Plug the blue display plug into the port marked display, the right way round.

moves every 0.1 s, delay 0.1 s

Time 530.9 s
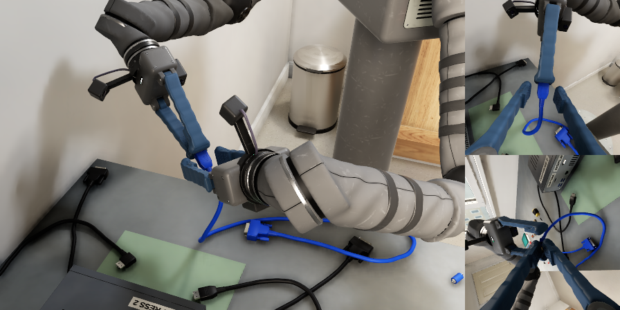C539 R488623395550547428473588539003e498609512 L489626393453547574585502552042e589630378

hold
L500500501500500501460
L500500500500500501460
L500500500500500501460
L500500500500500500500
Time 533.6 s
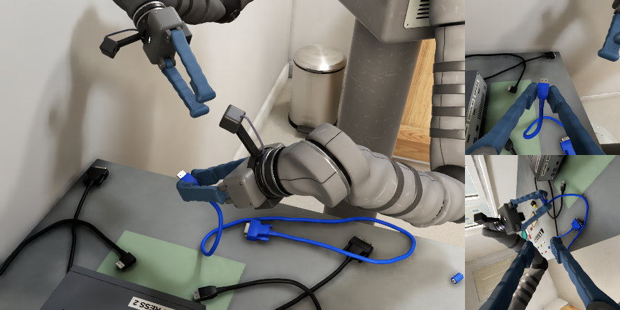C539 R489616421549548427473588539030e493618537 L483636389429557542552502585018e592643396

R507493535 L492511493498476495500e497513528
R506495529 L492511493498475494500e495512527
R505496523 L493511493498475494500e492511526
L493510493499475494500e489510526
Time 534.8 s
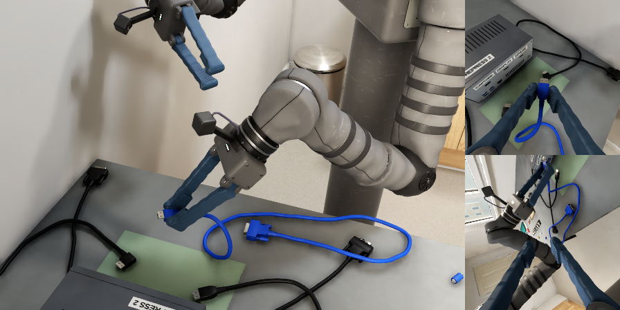C539 R492613434550547428473588539030e493621548 L477646381434572479471501596018e577652422

L496510492503476494500
L496510492503475494500
L496510492503475495500
L496510492503475495500
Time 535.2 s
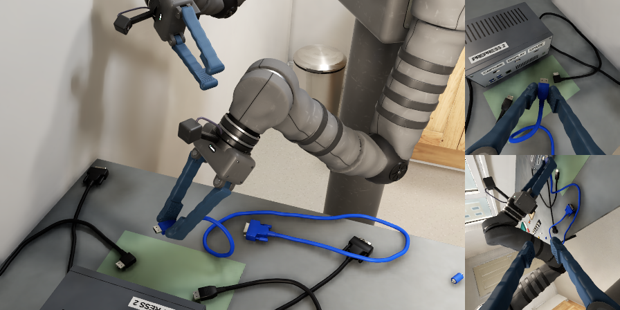C539 R492613434550547428473588539030e493621548 L475649378447578466446500584018e567651431

L496510491503476495500
L497510491504476496500
L497510491504476496500
L497511491505475497500
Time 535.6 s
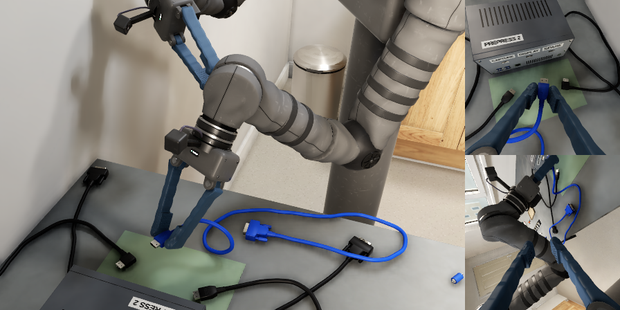C539 R492613434550547428473588539030e493621548 L474653375462582456425500566018e557648437

L496511491505476497500
L496510490505477497500
L496510489504480498500e476488502
L494512484503485499500e484491492
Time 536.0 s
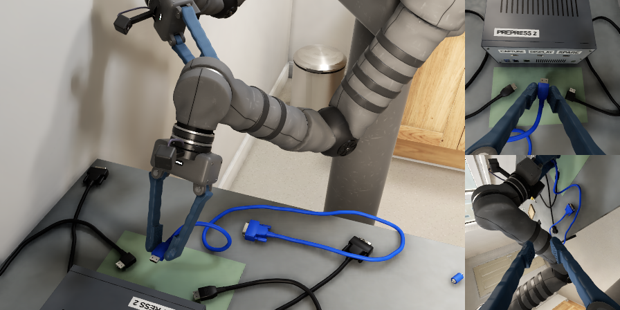C539 R492613434550547428473588539030e493621548 L473656372478586454410500543018e546643441

L492514479
L491511477500496500500
L492507481
L495503488
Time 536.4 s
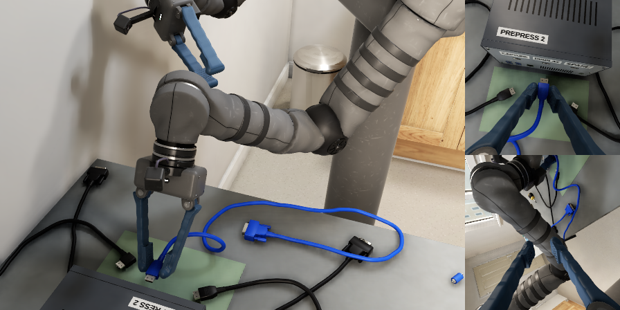C539 R492613434550547428473588539030e493621548 L471660366484587453406500533018e544642437

hold
hold
hold
hold
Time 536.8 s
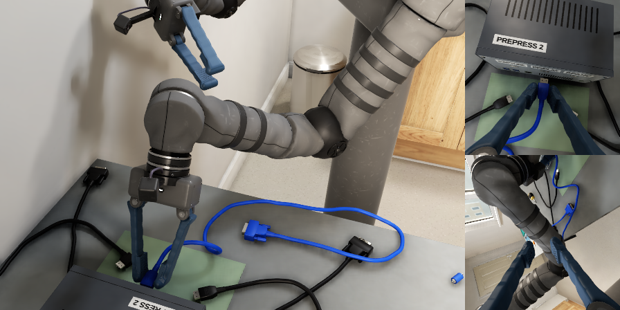C539 R492613434550547428473588539030e493621548 L470661363483587453406500533018e543642434

hold
hold
hold
hold
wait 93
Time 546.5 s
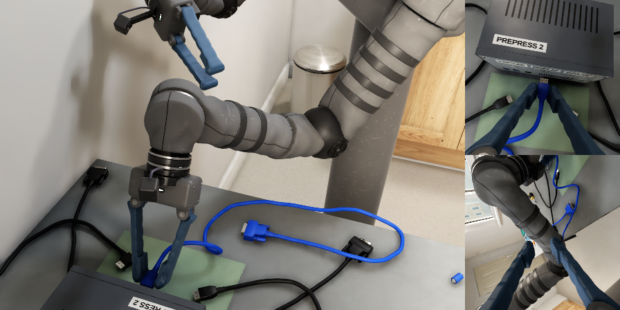C539 R492613434550547428473588539030e493621548 L470661363483587453406500533018e544642434

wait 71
L500499497497501501500
L500499495495501502500
L500499493
L499500494
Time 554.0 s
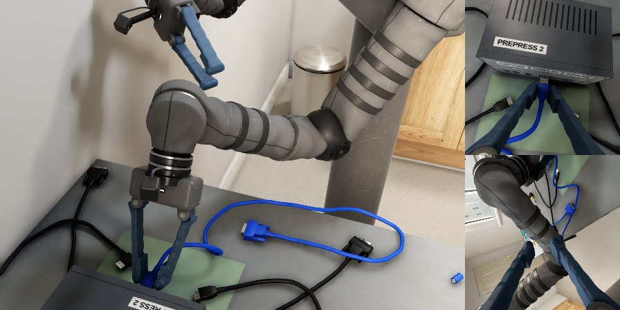C539 R492613434550547428473588539030e493621548 L470661362482585450406500534018e545642434

L498500495
L498500495
L498500496
L498500496
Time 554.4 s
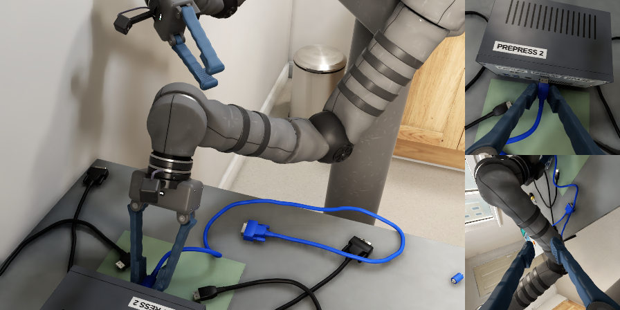C539 R492613434550547428473588539030e493621548 L469661361482584449406500534018e546643432

L498500496
hold
L499500498
hold
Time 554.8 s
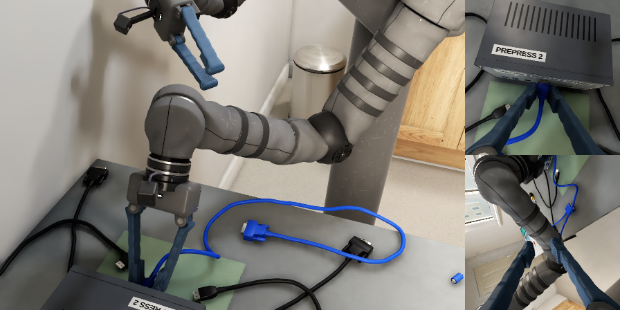C539 R492613434550547428473588539030e493621548 L469661359482584450406500534018e545642431

hold
L499500498
L499500497
L499500496
hold
L499500496
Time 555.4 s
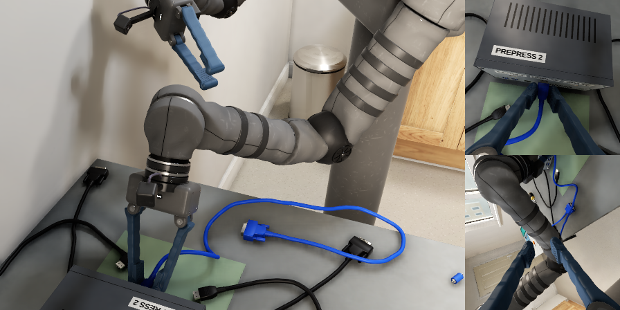C539 R492613435550547428473588539030e493621548 L469661359482584450406500534018e545642431

L498500495
hold
L498500494
hold
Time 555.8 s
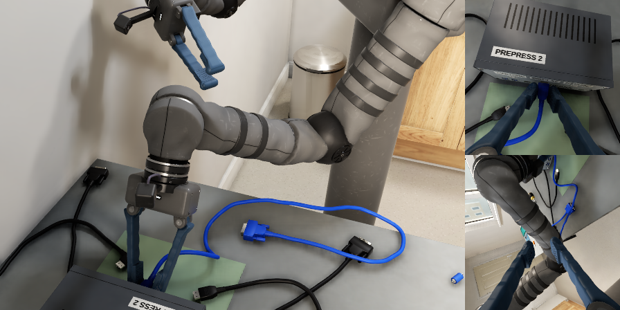C539 R492613435550547428473588539030e493621548 L468661359482585450406500534018e545642430

L498500494
L498501493
L497501492
hold
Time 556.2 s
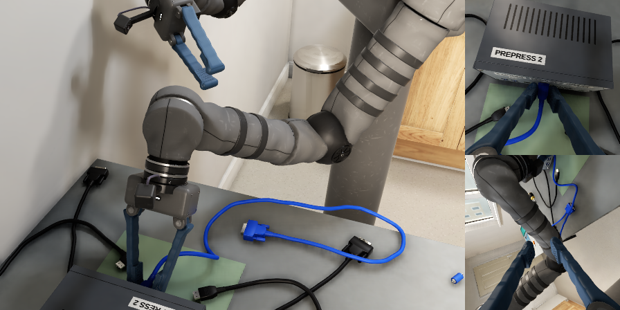C539 R492613435550547428473588539030e493621548 L468661358482585450406500534018e544642430

L498501494
L498501493
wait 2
L499500496
L500500499
L500500500
L500500501
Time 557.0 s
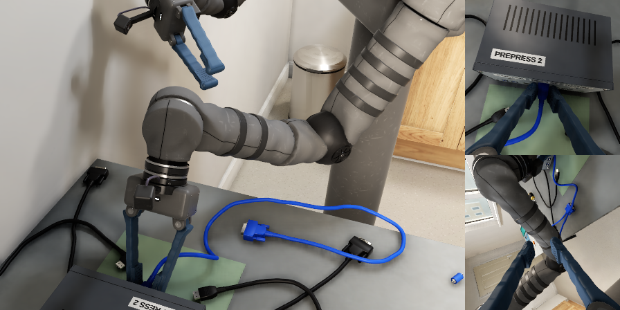C539 R492613434550547428473588539030e493621548 L468661358482585450406500534018e544642430

L500500501499500500500
hold
R500500500
hold
hold
L500500500
L500500500500500500530
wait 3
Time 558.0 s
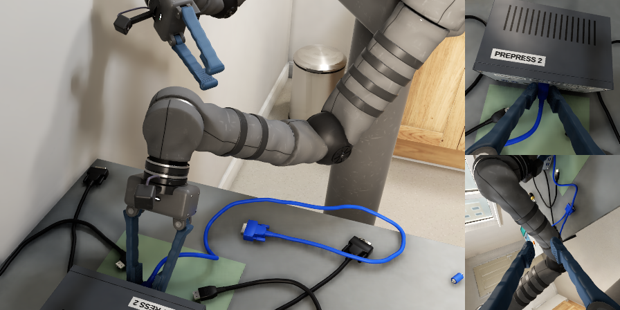C539 R492613434550547428473588539030e493621548 L468661358482584449406500534018e545642430

hold
hold
L500499500
L502493503
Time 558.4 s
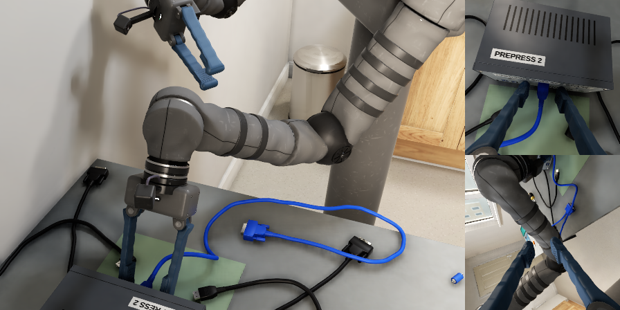C539 R492613434550547428473588539030e493621548 L468661358482584449406500534048e545642430

L503486507
L505477511e494498510
L507471514
L508468515
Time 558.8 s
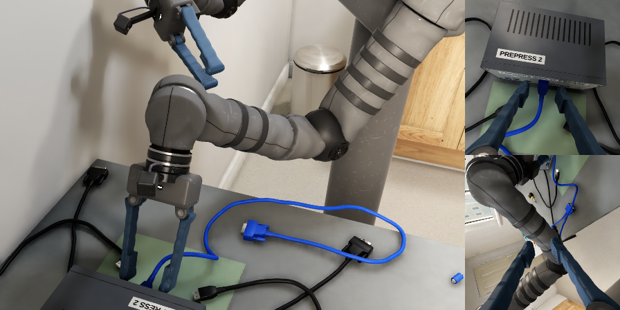C539 R492613434550547428473588539030e493621548 L469656360481584449406500535048e544641432

L508469516
L508473514
L507479512
L504486508
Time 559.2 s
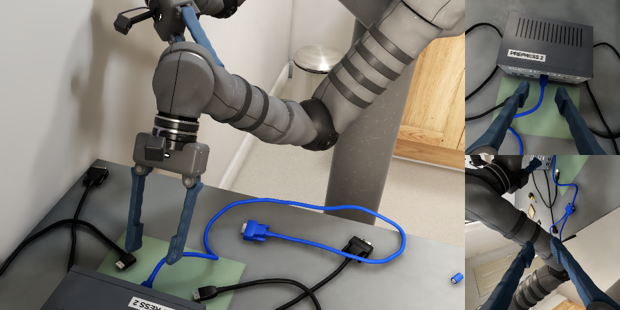C539 R492613434550547428473588539030e493621548 L472646365481584449406500535048e540640438

hold
hold
hold
hold
Le503502496
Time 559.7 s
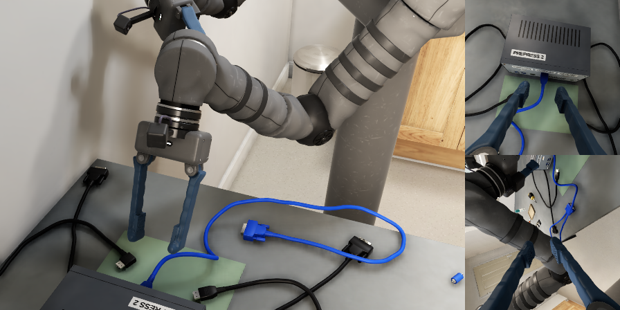C539 R492613434550547428473588539030e493621548 L473643367481584449406500534048e538638440

Le508505485
Le513507474
Le515507466
Le516506463
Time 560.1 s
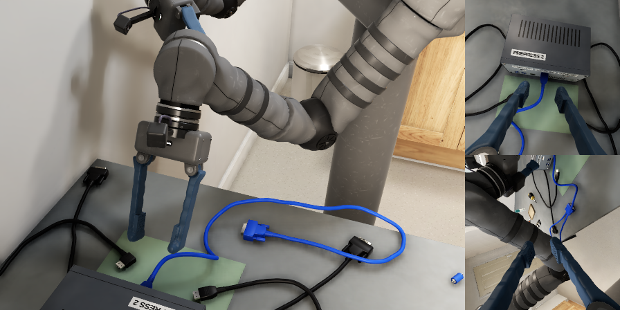C539 R492613434550547428473588539030e493621548 L473643367482584449406500534048e541640433

Le516504461
Le516502461
Le515499461
Le515497460
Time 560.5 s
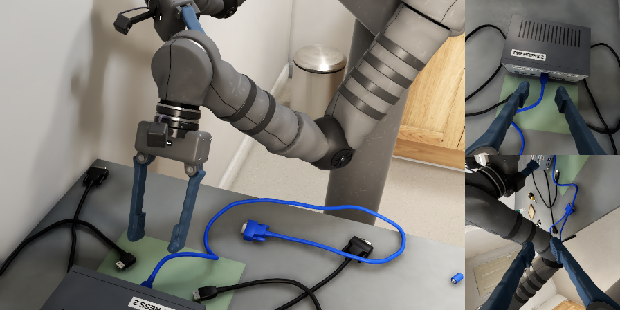C539 R492613434550547428473588539030e493621548 L473643367482584449406500534048e545641424

Le515495457
Le514493459
Le514490459
Le513487458
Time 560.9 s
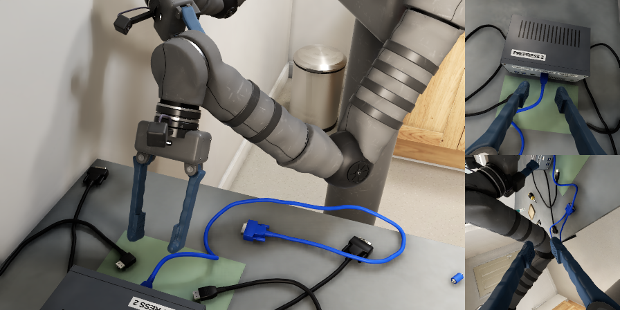C539 R492613434550547428473588539030e493621548 L473643367482584449406500534048e551639407

Le513484457
Le513480455
Le512475453
Le512470451
